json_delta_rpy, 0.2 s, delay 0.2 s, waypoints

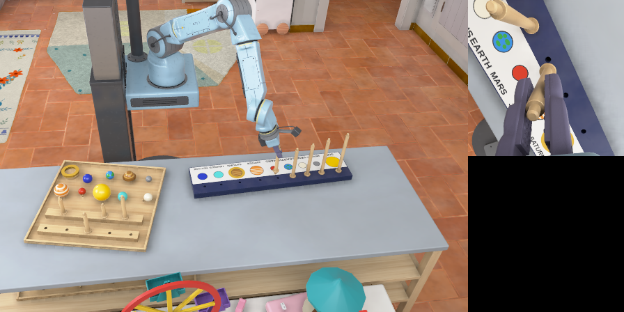R 425 -491 147, 42 -10 -90, -20 -98 1, 11. Camera 27 -1695 1199, 15 75 -65, 99 -15 5

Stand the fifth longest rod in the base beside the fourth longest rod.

{"arm": {"position": {"x": 11.4, "y": -2.6, "z": -16.4}, "grip": 0.00}}
